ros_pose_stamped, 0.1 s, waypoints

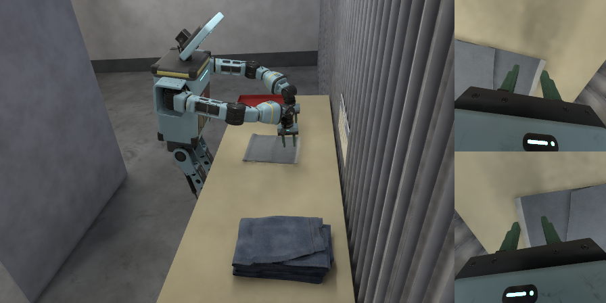R 583 -120 111, 8 0 -100, -100 -3 -8, 44. L 585 139 108, 7 1 -100, 100 -1 7, 44. Base. Camera 659 -1735 1127, -22 81 -54, 97 20 -10
right_pose: {position: {x: 0.5835, y: -0.1199, z: 0.1107}, orientation: {x: -0.716, y: 0.697, z: -0.029, w: 0.029}}
right_gripper: {position: 0.0441}
left_pose: {position: {x: 0.5854, y: 0.1394, z: 0.1084}, orientation: {x: 0.710, y: 0.703, z: 0.028, w: 0.020}}
left_gripper: {position: 0.0444}
base: {forward: 0.0000, left: 0.0000, turn_left: 0.000}

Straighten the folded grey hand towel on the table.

right_pose: {position: {x: 0.5821, y: -0.1193, z: 0.1112}, orientation: {x: -0.716, y: 0.697, z: -0.031, w: 0.030}}
left_pose: {position: {x: 0.5823, y: 0.1385, z: 0.1096}, orientation: {x: 0.710, y: 0.703, z: 0.031, w: 0.023}}
base: {forward: 0.0342, left: 0.0000, turn_left: 0.000}
